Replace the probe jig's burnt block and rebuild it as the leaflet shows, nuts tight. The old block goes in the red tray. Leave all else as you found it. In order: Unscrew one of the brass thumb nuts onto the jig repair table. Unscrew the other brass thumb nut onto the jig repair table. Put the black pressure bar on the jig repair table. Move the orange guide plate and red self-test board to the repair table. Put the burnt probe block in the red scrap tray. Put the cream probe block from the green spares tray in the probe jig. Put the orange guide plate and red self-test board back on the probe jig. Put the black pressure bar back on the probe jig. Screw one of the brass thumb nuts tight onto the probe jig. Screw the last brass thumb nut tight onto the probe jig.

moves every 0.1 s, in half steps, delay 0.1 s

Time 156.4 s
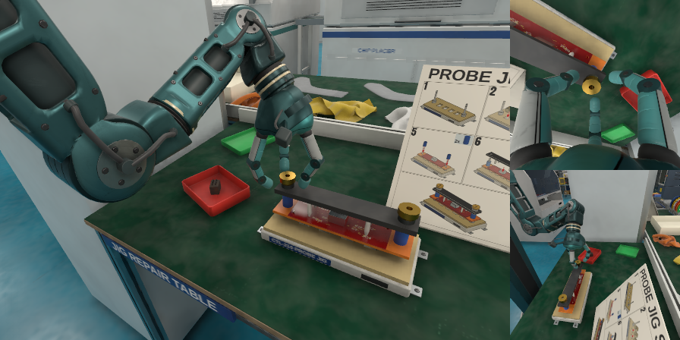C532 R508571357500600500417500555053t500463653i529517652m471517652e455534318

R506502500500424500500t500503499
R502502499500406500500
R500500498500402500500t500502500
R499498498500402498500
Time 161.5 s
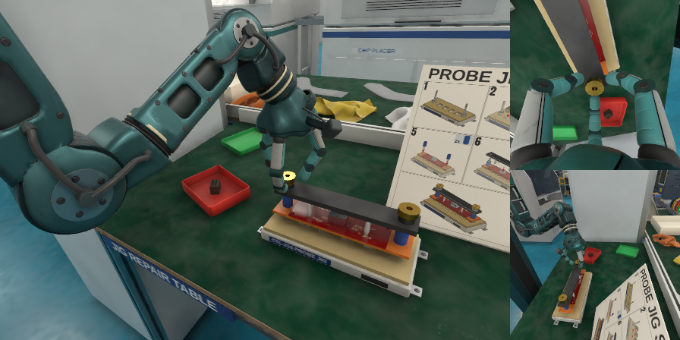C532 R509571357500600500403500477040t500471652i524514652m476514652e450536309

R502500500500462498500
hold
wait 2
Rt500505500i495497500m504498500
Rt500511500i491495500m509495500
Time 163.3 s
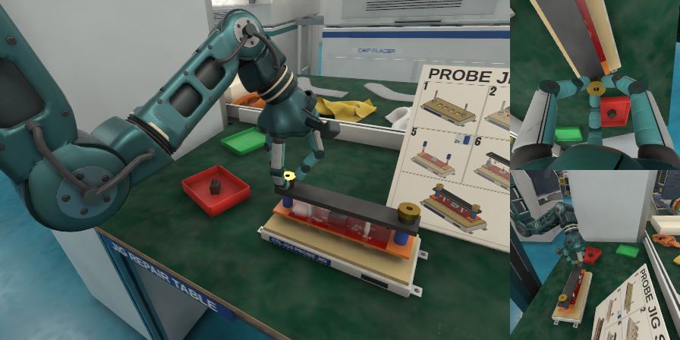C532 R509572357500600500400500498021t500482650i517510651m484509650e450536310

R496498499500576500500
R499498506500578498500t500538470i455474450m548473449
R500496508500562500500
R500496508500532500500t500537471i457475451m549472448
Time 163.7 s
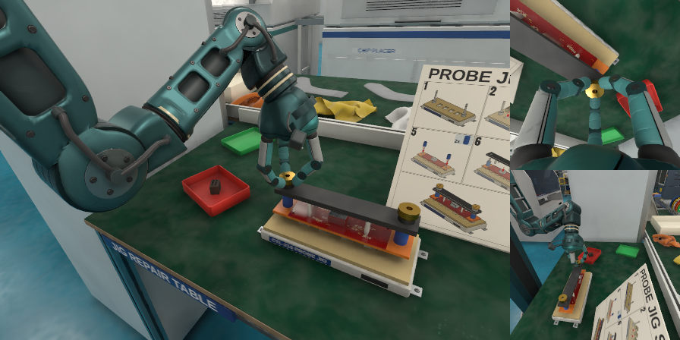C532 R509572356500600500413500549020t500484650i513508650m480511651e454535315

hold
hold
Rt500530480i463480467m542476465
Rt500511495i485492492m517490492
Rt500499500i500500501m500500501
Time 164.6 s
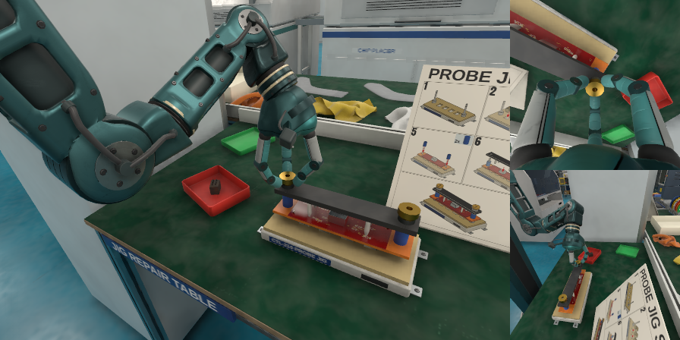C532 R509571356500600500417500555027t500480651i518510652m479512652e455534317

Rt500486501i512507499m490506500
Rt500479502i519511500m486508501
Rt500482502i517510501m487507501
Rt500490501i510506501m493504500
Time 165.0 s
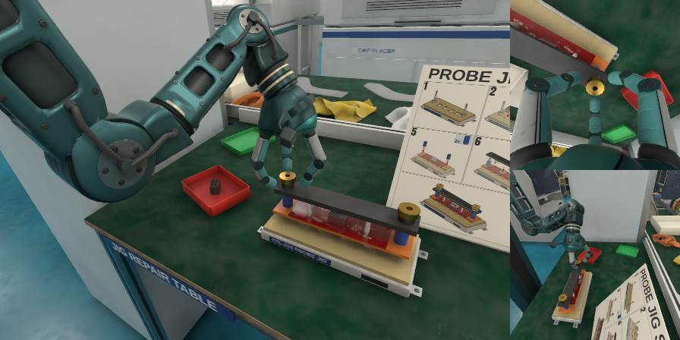C532 R509571357500600500417500556057t500463652i531518651m468519652e455534318

Rm497502500
R500498500
R500484500500498500500
R500466500500494500500
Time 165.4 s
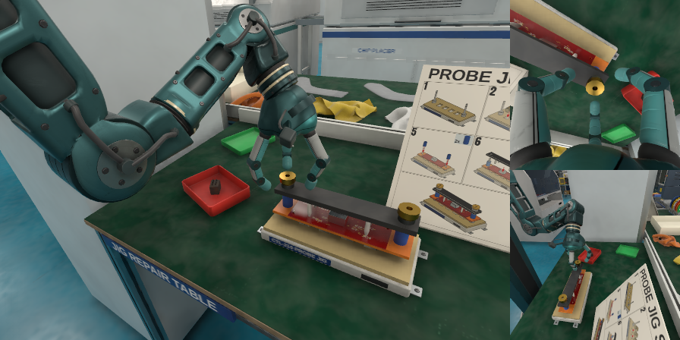C532 R509571357500600500417500556070t500457653i538522652m463521653e455534318

R500446500500482500500
R500430498500472500500
R500422498500466500500
R500424500500466500500
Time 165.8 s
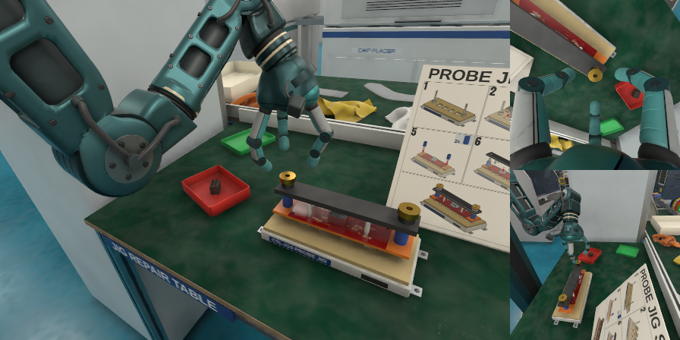C532 R509558357500600500410500543070t500457653i538522652m463521653e457534319

R500438502500472500500
R498458500498480501500
R500478500500488502500
R500494500500496500500
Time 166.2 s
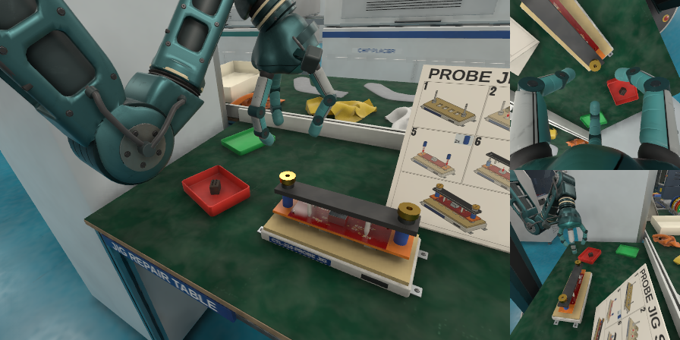C532 R509547357500600500403500525070t500457653i538522652m463521653e460532322

R500500500
hold
hold
hold
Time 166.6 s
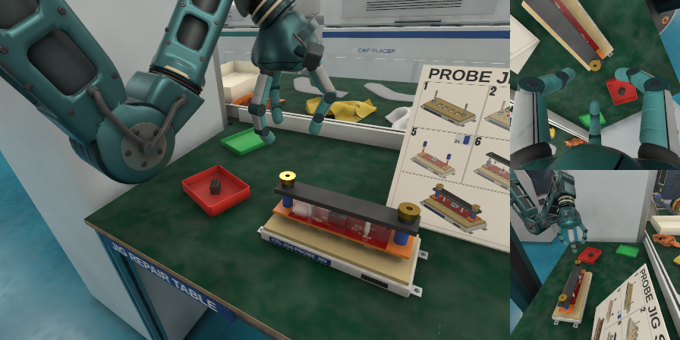C532 R509546357500600500403500524070t500457653i538522652m463521653e460532323

hold
hold
hold
hold
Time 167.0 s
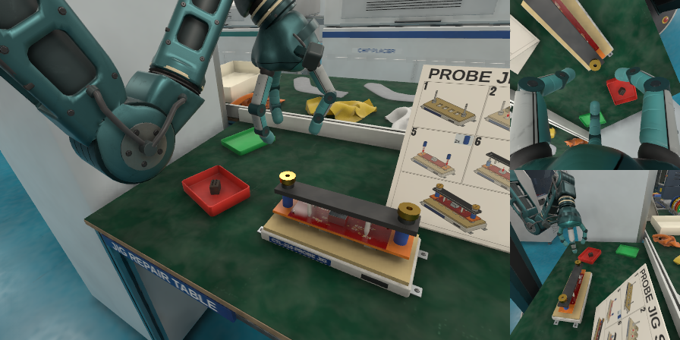C532 R509546357500600500403500524070t500457653i538522652m463521653e460532323

hold
hold
hold
hold
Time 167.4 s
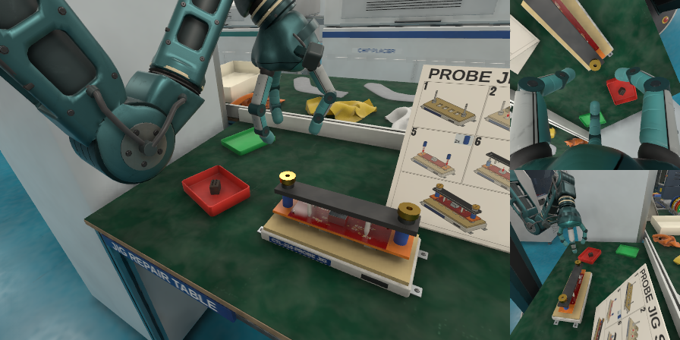C532 R509546357500600500403500524070t500457653i538522652m463521653e460532323

done
